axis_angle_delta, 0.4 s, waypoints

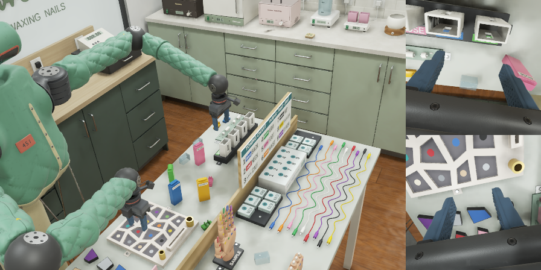R 513 -22 149, 0 0 -100, 98 -21 0, 50. L 631 633 173, 0 0 -100, -32 -95 0, 75. Base. Camera 1163 -902 1246, -31 76 -57, 94 32 -9

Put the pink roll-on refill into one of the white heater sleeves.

right position: 0.0 0.0 0.0; rotation: -0.01 0.70 0.72 0.1
left position: -8.0 -9.3 -1.8; rotation: -0.01 0.02 -1.00 10.3
base: 0.0 0.0 0.0
